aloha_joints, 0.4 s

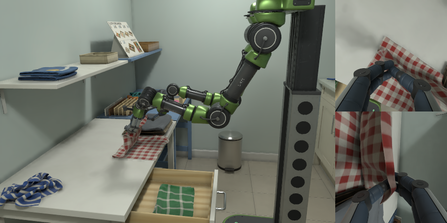R joints -7 13 93 5 -80 -13, 707 -109 944, 86 31 -41, 38 14 91, 0, tips 0 -2 145, 12 4 147, -12 4 147. L joints -4 22 87 35 -67 112, 710 120 944, 39 0 -92, 42 -89 18, 0, tips 0 3 145, 12 -3 147, -12 -4 147. Torso joints 658. Base. Camera 210 1484 1451, 21 -94 -28, -98 -21 -3
[-0.073, 0.382, 1.512, 0.614, -1.168, 1.961, 0.00, 0.000, 0.003, 0.145, 0.012, -0.003, 0.147, -0.012, -0.004, 0.147, -0.117, 0.231, 1.618, 0.096, -1.404, -0.221, 0.00, 0.000, -0.002, 0.145, 0.012, 0.004, 0.147, -0.012, 0.004, 0.147, 0.658, 0.000, 0.000, 0.000]

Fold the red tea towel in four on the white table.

[-0.074, 0.332, 1.527, 0.607, -1.210, 1.997, 0.00, 0.000, -0.022, 0.128, 0.012, 0.017, 0.135, -0.012, 0.016, 0.136, -0.127, 0.134, 1.658, 0.092, -1.347, -0.217, 0.00, 0.000, 0.023, 0.129, 0.012, -0.016, 0.136, -0.012, -0.018, 0.135, 0.658, 0.000, 0.000, 0.000]
